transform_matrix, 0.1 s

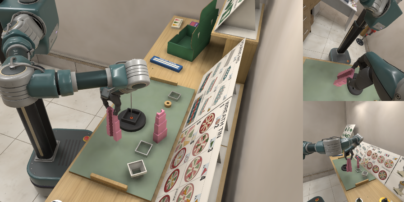R 404 -360 208, -3 -4 -100, -75 67 0, 16, tips 15 23 124, 16 65 126, 7 45 63, -10 42 56, -22 42 51. Base. Camera 543 -1042 891, 0 73 -68, 100 3 3
matrix: -0.666 -0.745 -0.032 0.404 -0.744 0.667 -0.037 -0.360 0.049 -0.001 -0.999 0.208; gripper: 0.016; thumb: 0.015 0.023 0.124; index: 0.016 0.065 0.126; middle: 0.007 0.045 0.063; ring: -0.010 0.042 0.056; little: -0.022 0.042 0.051
base: 0.000 0.000 0.000

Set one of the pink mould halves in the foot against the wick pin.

matrix: -0.530 -0.848 -0.027 0.400 -0.847 0.530 -0.040 -0.348 0.048 0.001 -0.999 0.213; gripper: 0.001; thumb: 0.016 0.039 0.121; index: 0.017 0.050 0.121; little: -0.021 0.042 0.052
